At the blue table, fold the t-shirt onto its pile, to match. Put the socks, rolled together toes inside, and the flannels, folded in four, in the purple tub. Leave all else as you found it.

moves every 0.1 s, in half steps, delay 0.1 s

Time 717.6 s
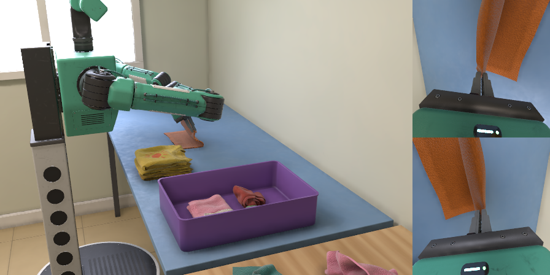C520 R481667728541590515585457529003e500611638 L463667778541590514415544470004e366609826

R466524486503500486500 L466524486505500489500
R470524487505500489500 L470524489504500491500
R474526488504500491500 L474526490504500491500
R478528491502500490500 L476526490504500493500
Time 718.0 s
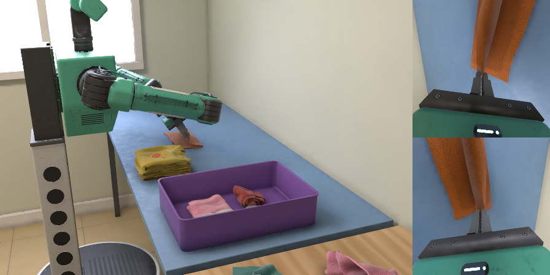C520 R474673725548586517581449528003e498615640 L456673775548586517419551472004e360610826

R480526491502500492500 L479526493502500492500
R481524491502500492500e493510511 L481524493502500492500
R485522492502500492500 L483522492504500493500
R487518493501500494500 L487518495503500495500
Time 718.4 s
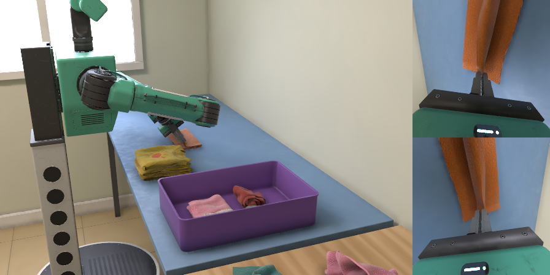C520 R470679724553583518578444527003e496618642 L452679774553583518422556473004e356611825

R493512494 L493510496
hold
hold
hold
hold
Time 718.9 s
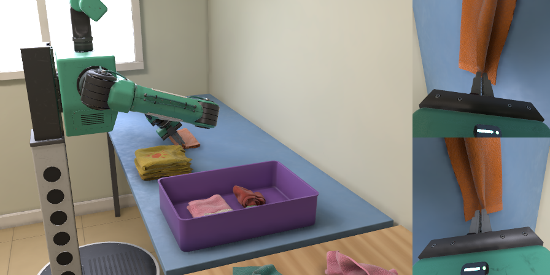C520 R469680724554582519578443527003e496619643 L451680774554582518422557473004e356611825

R499496498500500498517 L498496500500500500516
R497494497500500498537 L499494498500500500536
R497492497500500500500 L497492497
R497492497 L497492497
R497492497 L497492497
